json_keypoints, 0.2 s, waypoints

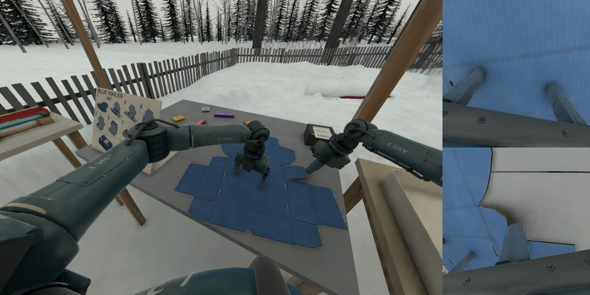R 593 -215 37, 0 38 -93, 1 -93 -38, 0. L 518 11 15, 1 0 -100, -36 -93 0, 100. Base. Head 14 37. Camera 111 21 463, 77 20 -61, 25 -97 0
{"right": {"points": [593.1, -260.4, 148.0, 593.3, -206.0, 40.6, 593.5, -224.5, 33.0]}, "left": {"points": [516.3, 11.2, 134.8, 495.9, -45.2, 14.8, 539.3, 66.6, 14.8]}, "base": [0.0, 0.0, 0.000], "head": [0.251, 0.653]}

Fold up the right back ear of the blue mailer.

{"right": {"points": [593.9, -237.0, 162.1, 593.7, -180.9, 55.5, 593.9, -199.8, 47.5]}, "left": {"points": [516.5, 11.1, 120.9, 495.9, -45.3, 0.9, 539.3, 66.6, 0.9]}, "base": [0.1, -0.1, 0.000]}
